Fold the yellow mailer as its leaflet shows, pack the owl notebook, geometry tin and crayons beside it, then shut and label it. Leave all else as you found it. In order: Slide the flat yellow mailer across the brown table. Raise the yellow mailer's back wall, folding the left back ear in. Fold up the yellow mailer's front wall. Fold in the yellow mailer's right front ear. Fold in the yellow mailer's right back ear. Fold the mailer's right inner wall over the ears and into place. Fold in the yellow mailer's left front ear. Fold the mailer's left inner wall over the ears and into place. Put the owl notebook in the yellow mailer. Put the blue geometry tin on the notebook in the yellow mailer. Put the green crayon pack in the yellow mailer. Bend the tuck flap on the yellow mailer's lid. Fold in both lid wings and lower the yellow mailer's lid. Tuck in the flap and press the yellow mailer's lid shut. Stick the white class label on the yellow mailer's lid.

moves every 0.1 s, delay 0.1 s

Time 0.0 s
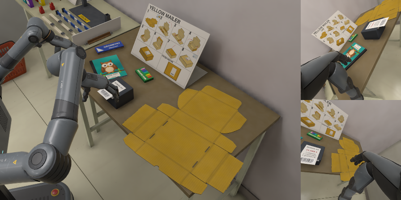C546 R450693446499600500598501522096t517487622i529606624m506607625r482607621e432659352 L392725547500600499402499479096t517513622i529394623m506393625r482393621e304731517

hold
R500498500 L500498500
R500492500e500492500 L500492500e500492500
R500484500e500483500 L500484500e500483500
R500477499e500478500 L499477500e500478501
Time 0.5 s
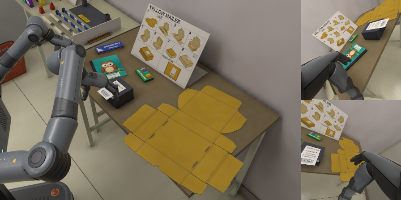C546 R450689446499600500598501522096t517487622i529606624m506607625r482607621e431656352 L392721547500600499402499479096t517513622i529394623m506393625r482393621e304727517

R500474499e500478500 L499474500e501478502
R500476500e500478500 L500476500e501478502
R500480500e500480500 L501480500e500480500
R500481500e500480500 L500481500e500481499
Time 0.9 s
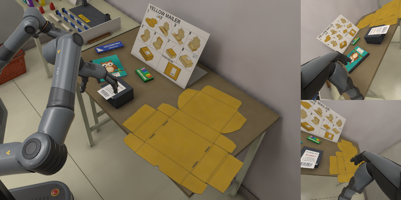C546 R450679446499600500598501522096t517487622i529606624m506607625r482607621e431648353 L392712547499600500402499479096t517513622i529394623m506393625r482393621e304720518

R500480500e500480500 L500479499e500480500
R500480500e500480500 L500480499e500480500
R499482500e500481500 L500482500e499481499
R500487500e501483499 L500487500e498483497
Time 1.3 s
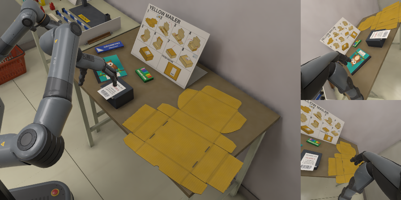C546 R450670446499600500598501522096t517487622i529606624m506607625r482607621e431637353 L392702547500600499402499479096t517513622i529394623m506393625r482393621e304709518

R500494500e501490499 L500493500e498490497
hold
hold
L500500500
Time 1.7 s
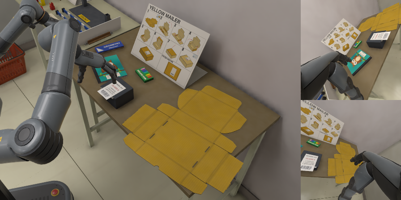C546 R450668446499600500598501522096t517487622i529606623m506607625r482607621e432635352 L392701547500600499402499479096t517513622i529394623m506393625r482393621e304706517

hold
hold
R500499499 B508500506
B522500516
B536501529
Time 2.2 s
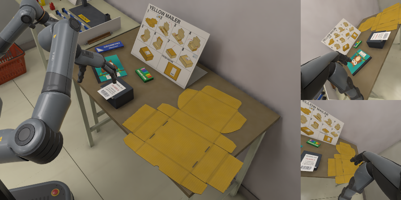C546 R450667447500600500597500523096t517487622i529606624m506607625r482607621e437635355 L392700548500600500402500478096t517513622i529394623m506393625r482393621e306706518

R507503504 L505503503 B547502537
R504503504 B553502540
B552502538
B545502533
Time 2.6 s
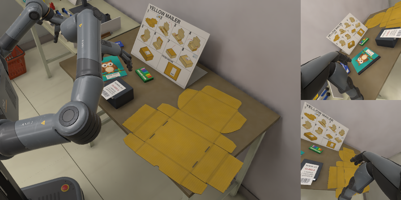C546 R467668467499600500594501534096t517487622i529606623m506607625r482607621e463635374 L398701560499600499406499467096t517513622i529394623m506393625r482393621e314707520

B534501525
L497498498 B519500512
R498498497 L498498498
R497497496
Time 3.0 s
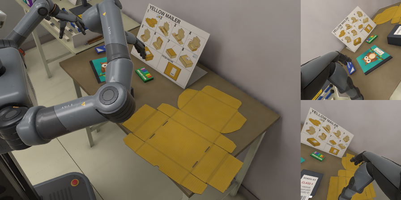C546 R476669480499600499592501540096t517487622i529606623m506607625r482607621e475635383 L400701568499600499408499461096t517513622i529394623m506393625r482393621e318707521

hold
hold
hold
hold
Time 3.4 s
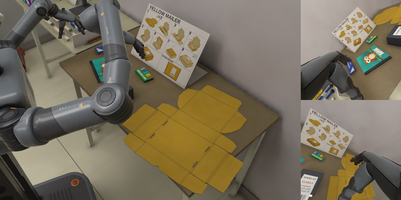C546 R474668478499600500592501539096t517487622i529606623m506607625r482607621e474635383 L399700567500600499408500461096t517513622i529394623m506393625r482393621e318706521

R499500500501500501500
R496500501503501503500
R495501504507502505500
R495503508510503508500
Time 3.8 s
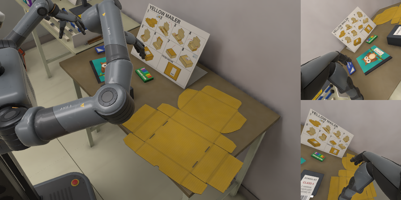C546 R474668479496600503592502538096t517487622i529606623m506607625r482607621e475636382 L399700567500600499408499461096t517513622i529394623m506393625r482393621e318706521

R493503511513504512500e503510493
R490501513516506516500e503510491
R488498513519508520500e503513489
R488495514522510523500e504519485
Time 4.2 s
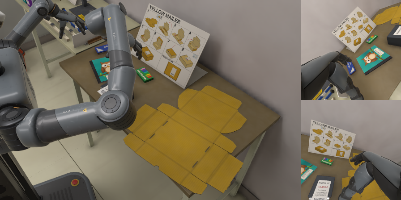C546 R469669485477594525593514533096t517487622i529606623m506607625r482607621e476641379 L400701567500600499408499461096t517513622i529394623m506393625r482393621e318706521

R489490514524512527500e503520485
R491485513525514532500e502521483
R494479511527516536500e501524481
R499473508527518540500e500526480
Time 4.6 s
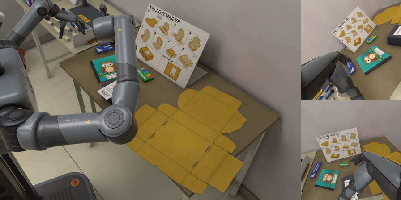C546 R464662493451561562586544525096t517487622i529606623m506607625r482607621e477651371 L400701567500600499408499461096t517513622i529394623m506393625r482393621e318707522

R506467503527520545500e499527478 Le499498499
R514463498528520549500e497526477
R523461491528519552500e494527474
R519462492528511550500e494534483
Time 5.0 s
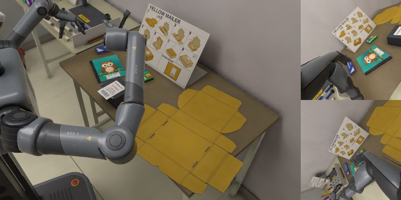C546 R468645494456492589547583530096t517487622i529606623m506607625r482607621e476662361 L400701567500600499408499461096t517513622i529394623m506393625r482393621e318706521

R507464499529501543500e496538501
R510468503530497538500e496544512
R528474501529501538500e493547516
R548486496527506540500e489547516
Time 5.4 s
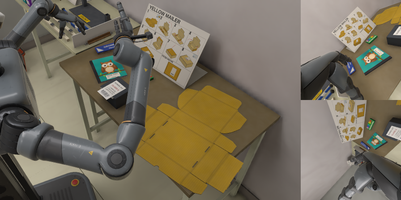C546 R474628493480440578499579561096t517487622i529606623m506607625r482607621e474675362 L400701567500600499408499461096t517513622i529394623m506393625r482393621e318707521

R562505491523511542500e484548516
R572528489517515544500e480549516
R577551489511517546500e477546515
R580572487506518548500e476541514
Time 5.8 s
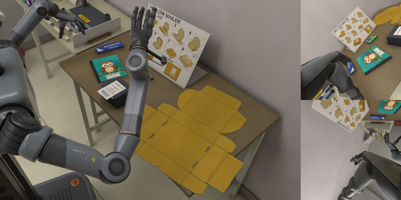C546 R502629489537423552471543585096t517487622i529606623m506607625r482607621e468694368 L400700567500600499408499461096t517513622i529394623m506393625r482393621e318706521

R590576473503522549500e481528513
R603568449504528549500e492512511
R600563431505530549500e500501509
R583566425507529549500e502498508
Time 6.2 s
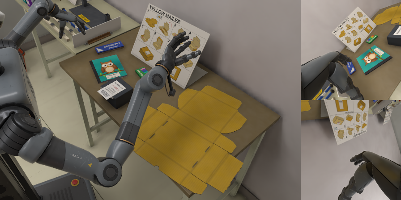C546 R551665470596478518485513598096t517487622i529606623m506607625r482607621e461706374 L399701567500600499408499461096t517513622i529394623m506393625r482393621e318706521

R559570428508527547500e502498508
R538567433509524544500e503497507
R529551430511525541500e507491506
R524533428514527536500
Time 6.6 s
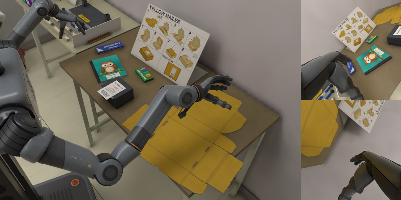C546 R574697437587546482519502598096t517487622i529606623m506607625r482607621e463704376 L400701567500600499408499461096t517513622i529394623m506393625r482393621e318706521

R515525434515527533500
R505521445514524530500
R497517457513520526500
R493513467512517522500
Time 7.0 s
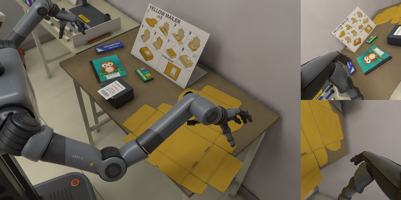C546 R578709412550582471551500586096t517487622i529606623m506607625r482607621e467699376 L400700567500600499408499461096t517513622i529394623m506393625r482393621e318706521

R492511476510514518500
R493508483508510515500e503492504
R494506488506507511500
R495503494504505507500
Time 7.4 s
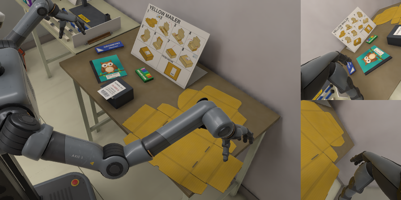C546 R574714400518596478568504573096t517487622i529606623m506607625r482607621e469694376 L400700567500600499408499461096t517513622i529394623m506393625r482393621e318706521

R497502497501502504500
hold
R500500500500500500500
hold
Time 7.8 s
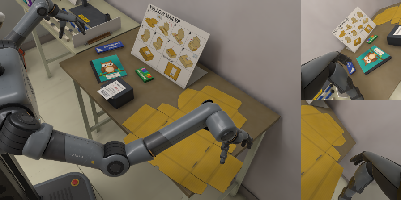C546 R572715399510598481571507570096t517487622i529606623m506607625r482607621e470693377 L400701567500600499408499461096t517513622i529394623m506393625r482393621e318706521

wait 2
Lr501507501
Lr503532498
Lr505561475
Lr504557450
Lr502532453
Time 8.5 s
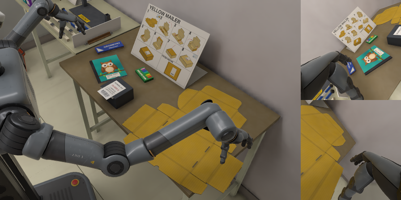C546 R572715399510598481571507570096t517487622i529606623m506607625r482607621e470693377 L400701567500600499408499461096t517513622i529394623m506393625r485429617e318706521

hold
Lr500501492
Lr500500495
R501506502 L507500497500502500500r500499496
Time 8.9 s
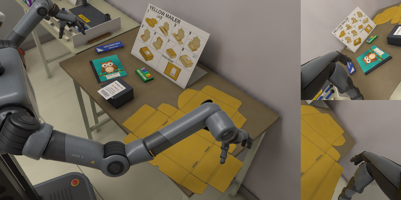C546 R572715399510598481571507570096t517487622i529606623m506607625r482607621e470693377 L400701567500600499408499461096t517513622i529394623m506393625r487461570e318706521

R504520506 L522499490500507501500
R507534510 L536499483500512501500
R509543513 L544499479500515501500
R509542513 L547500477500515502500
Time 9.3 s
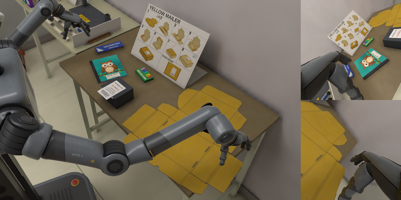C546 R574726402509598481571507570096t517487622i529606623m506607625r482607621e469694380 L411700562498600499404498473096t517513622i529394623m506393625r487460567e324703529

R507535510 L547501475501514501500
R505524506 L545502473501511500500
R502511502 L543504470500508501500
L542507468500506501500
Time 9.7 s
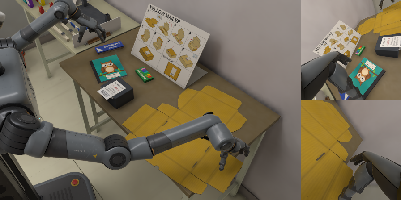C546 R577739405509598480571507570096t517487622i529606623m506607625r482607621e470692383 L429701552496600501401496491096t517513622i529394623m506393625r487460567e332699536

L541509467
L540510466500501499500e531498509
L538511465500500500500e535502506
L537513463500498500500
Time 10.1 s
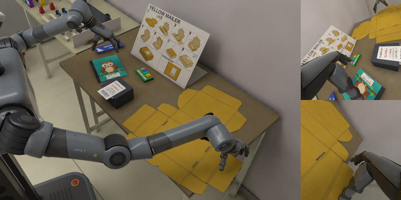C546 R577740406510598481571507570096t517487622i529606623m506607625r482607621e470692383 L449705536494600502400494497096t517513622i529394623m506393625r487460567e349695543

L536514462500496499500
L534515461500494499500
L532517460500492500500
L530518460500491500500
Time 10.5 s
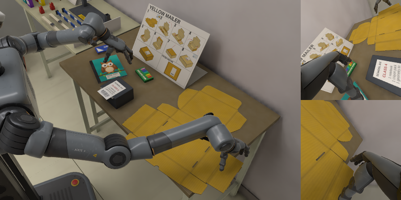C546 R577740406510598481571507570096t517487622i529606623m506607625r482607621e470692383 L464712519493600502401493489096t517513622i529394623m506393625r487460567e367697542

L529519459501489499500
L527520458501487499500
L524521458500485500500
L523522458500484500500
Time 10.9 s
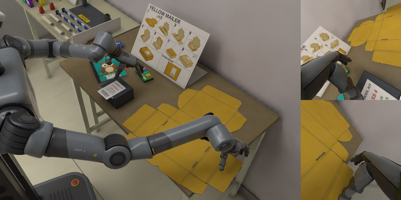C546 R577740406510598481571507570096t517487622i529606623m506607625r482607621e470692383 L476721501492600502404493471096t517513622i529394623m506393625r487460567e385703534

L522523457500484499500
L520523460500484499500
L518524467500486500500
L515525478500490500500
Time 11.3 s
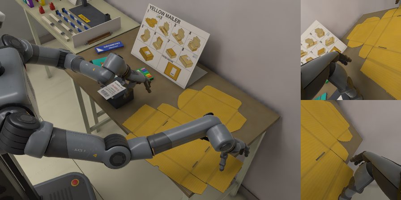C546 R577740406510598481571507570096t517487622i529606623m506607625r482607621e470692383 L485729485492600500413493451096t517513622i529394623m506393625r487460567e396708523

L509525492500495500500
L504520502
L501510503500500499500
hold
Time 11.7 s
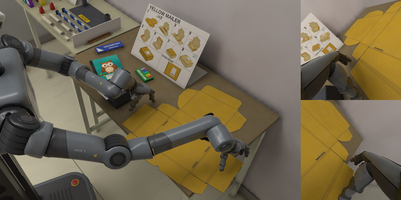C546 R577740406510598481571507570096t517487622i529606623m506607625r482607621e470692383 L489740479491600500418493443096t517513622i529394623m506393625r487460567e400710516

hold
hold
hold
hold
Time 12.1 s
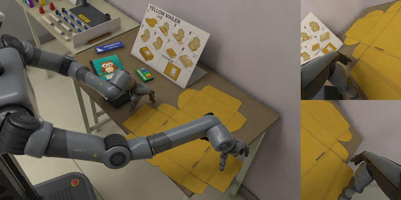C546 R577740405510598481571507570096t517487622i529606623m506607625r482607621e470692383 L489740479492600500418493443096t517513622i529394623m506393625r487460567e400710517

L500500500e498508491
Le494519479
Le492523471
Le492522468
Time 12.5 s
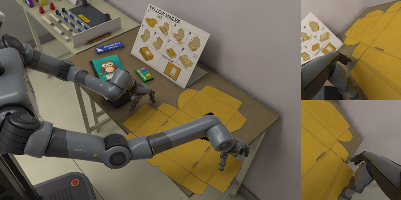C546 R577740406510598481571507570096t517487622i529606623m506607625r482607621e470692383 L489740479492600499418493443096t517513622i529394623m506393625r487460567e397717509

Le492520466
Le494515470
hold
L500501500
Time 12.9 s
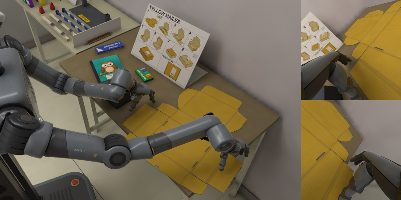C546 R577740405510598481571507570096t517487622i529606623m506607625r482607621e470692383 L489740479492600499418493443096t517513622i529394623m506393625r487460567e395723498

hold
hold
hold
R498507500 L501505497e501498504
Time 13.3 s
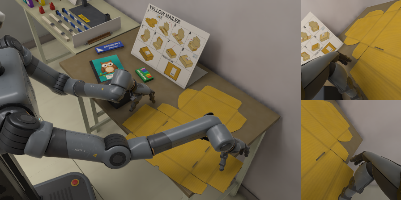C546 R577740406510598481571507570096t517487622i529606623m506607625r482607621e470692383 L489740479492600500418493443096t517513622i529394623m506393625r487460567e395723498

R498514500 L503511495e502496509
R498514500 L502513497e501496510
R500509500 L501511499e500497508
R500508500 L500509500
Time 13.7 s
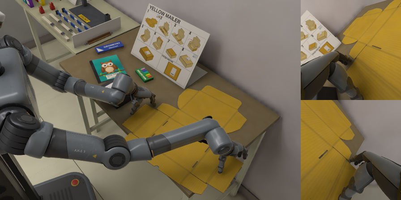C546 R577745405510598481571507570096t517487622i529606623m506607625r482607621e469693384 L490745478492600500418493443096t517513622i529394623m506393625r487460567e395721501

R500507500 L500507501
L499506500
R500504500 L500506500
hold
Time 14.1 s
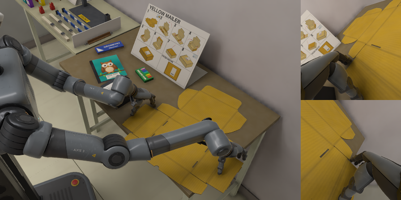C546 R576746405510598481571506570096t517487622i529607623m506607625r482607621e469693384 L490746478493600500418495443096t517513622i529394623m506392624r487460567e395722502

hold
R493504494 L495505498499502502500m500500501
R484504487 L488504495499504502500
R476504481i500498501 L483504494499507502500
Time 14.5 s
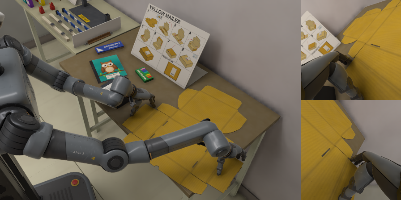C546 R574746403511598481571506570096t517487622i529609622m506607624r482607621e466699380 L488746477494600501417495445096t517513622i529394623m506388623r487460567e393723502

R470503477i500496502 L480503495499509502500m500506502
R467503475 L479503496499509503500m500507502
R468503476i499495502 L479503496499509503500m500508502
R469503477i499495502 L479504496499509502500m500508502
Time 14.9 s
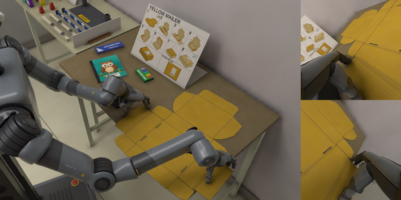C546 R560746394511598482571505570096t517487622i529609622m506607625r482607621e454713370 L480746475493600502410495457096t517513622i529394623m506389624r487460567e385725506

R469503478i499494502 L480504496499510502500m500509502
R468503478 L480504496499510502500m500509502
R469503479i499494502 L480504496499509502500m500509502
R474504484 L484504497499507503500m500509502e488500508
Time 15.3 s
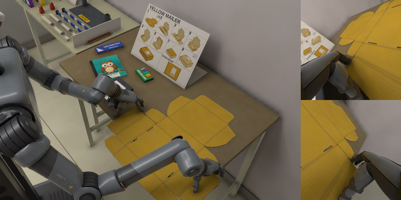C546 R547746385511598482571505570096t517487622i529607623m506607625r482607621e443721363 L472746474495600503405496470096t517513622i529394623m506392624r487460567e377726509

R482504488 L488504498499505503500e492499507
R490504493i499494502 L493505499m500508501
hold
hold
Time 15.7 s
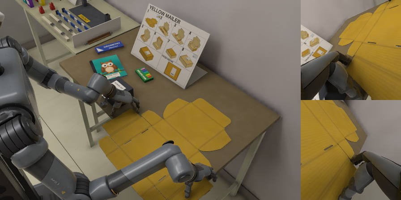C546 R542746382511598482571505570096t517487622i529607623m506607625r482607621e439723360 L469746473495600503404496474096t517513622i529394623m506393625r487460567e375725511

hold
R500495500i499493502 L500494501499501502500t500495501i499505501m500508500
R499488502 L501485503499502502500t500489501i499511501m500512500
R496487506i500498501 L505483503499506498500t500487502i499511501m500511500
R490491509501499501500i500504499e497503506 L507489501498510495500t500488501i499512500m500512500
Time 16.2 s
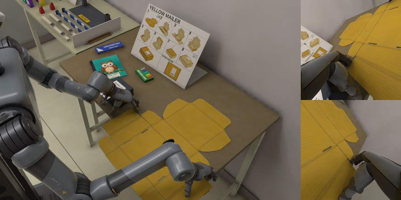C546 R542744382510598481571506570096t517487622i529601625m506607625r482607621e440723360 L469743474493600502403494476092t517509623i528400625m506402625r487460567e376725512

R479496517503499501500i500505499 L509493501497512493500i499512500m500512500
R468499524504499502500 L510496501497514491500i499512500m500512500
R461500529504499503500 L511497501497516491500t500497498i499511500m500505500
R458500531505499503500 L511497502497516491500t500492499i500505500m500505500
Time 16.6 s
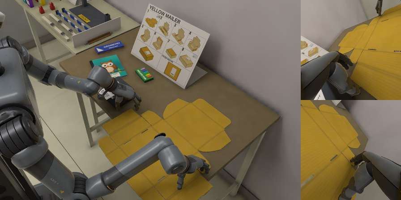C546 R531741391508599486570504572096t517487622i529605624m506607625r482607621e431728364 L474740474506600498400506497063t517497624i527417625m506418625r487460567e373723517

R458500532506499503500 L510498501497515491500t500489500i500504500m500504500
R458500532506499503500e472509502 L510498501496515491500t500497501i500502500
R458500532506499503500e473507495 L511497501496515490500t500487499i499509499m500509498r500500498
R459501531505499503500e475505490 L511497501497515490500t500497500i500501500m500501500r500501500
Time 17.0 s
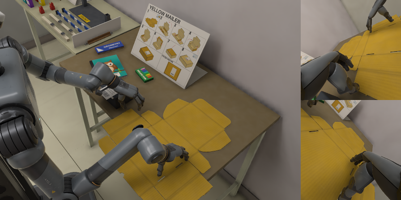C546 R514741404505600493569501573096t517487622i529606624m506607625r482607621e422732366 L479739474516598492403517517050t517488624i526422625m506422625r487460567e370720521

R463502528505499502500e478502489 L511497501497515491500t500497499m500498500r500500501
R471505522504499502500e480502494 L512497501496515491500m500496501r500500501
R483510513 L512498502496515491500
R494513505 L512498502497515491500
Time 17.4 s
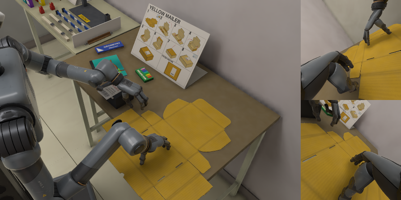C546 R497743417502600501568498574096t517487622i529606624m506607625r482607621e410733362 L485737474528594480415534540044t517484623i526423625m506423625r487460567e370714529

R500514501 L511498501497516491500
R501512499 L511498501497515491500
R500508499 L511499502497513492500
L510503502497510494500
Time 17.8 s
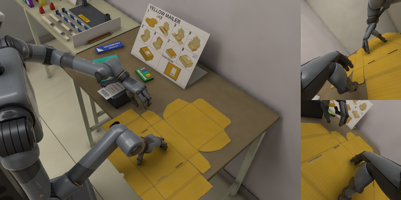C546 R497746418503600502568497574096t517487622i529606624m506607624r482607621e408733362 L489736474535589470429546554045t517484623i526423625m506423625r487460567e374707535

L507510502498506497500
Rm500500501 L504515501499503499500e505500499
L502510500
L501504500
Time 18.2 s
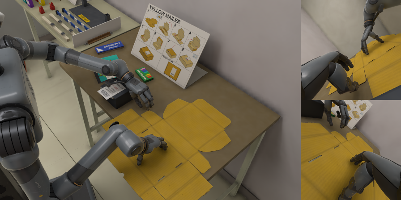C546 R497746418503600502568497573096t517487622i529606624m506607624r482607621e408734362 L492739475537586464438552560045t517484623i526423625m506423625r487460567e377704536

L501502500500500500500
hold
Rt501501500
hold
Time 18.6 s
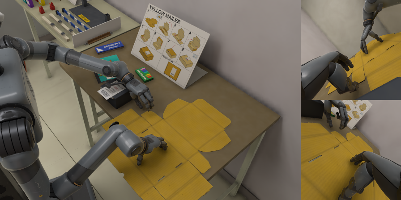C546 R497746418503600502568497573096t517487622i529606624m506607624r482607621e408734362 L492740475537585464439552560045t517484623i526423625m506423625r487460567e377704536

hold
Rt501502501m500500501
L502501499
hold
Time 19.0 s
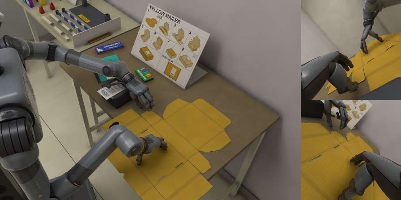C546 R497746418503600502568496573096t517486622i529606623m506607624r482607621e408734362 L492740475537586464439552560045t517484623i526423625m506423625r487460567e377704536

hold
hold
R500508499502500499500
R499508498504499496500
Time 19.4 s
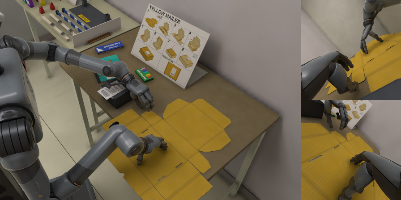C546 R497746418505600504568494573096t517486622i529606623m506606625r482607621e407734362 L492740475537586464439552560045t517484623i526423625m506423625r487460567e378704536

R499508498505499495500m500501501
R499508498505500495500m500501501e484498489
R499508498505500495500t500502501e485496485
R499508498505500495500m500501500e485496486
